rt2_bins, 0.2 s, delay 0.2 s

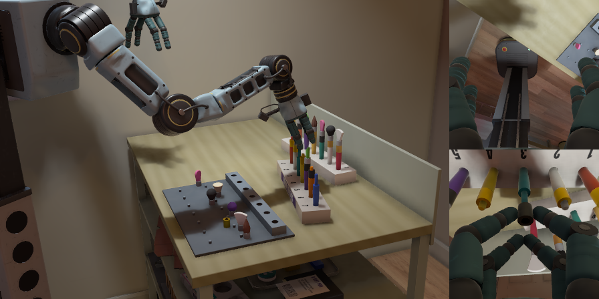R 518 -541 139, 25 -26 -93, 72 69 0, 14, tips 18 -14 131, 19 16 132, -19 6 132, -19 -7 132. L 406 -70 390, 0 0 -100, 0 -100 0, 112, tips 19 66 131, 19 -66 131, -19 -66 131, -19 66 131. Base. Camera -635 -1209 610, 72 60 -35, 62 -78 -5

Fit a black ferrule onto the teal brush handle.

0 127 128 127 128 128 128 255 128 131 125 128 124 122 128 125 122 128 132 122 128 128 128 128 128 128 0 128 128 128 128 128 128 128 128 128 128 128 128 128 128 128
